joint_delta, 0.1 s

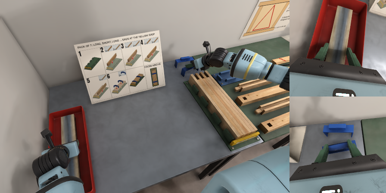R joints 72 12 -64 49 32 -42 -147, 729 -136 68, 70 12 -71, 17 -98 1, 59. L joints 8 49 12 85 58 -52 -15, 461 590 40, 63 0 -78, 0 -100 0, 57. Torso joints 494. Base. Camera 97 390 699, 60 -22 -77, -33 -94 1

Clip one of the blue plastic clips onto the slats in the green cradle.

R500500500501500500500490 L500499500499500501499517
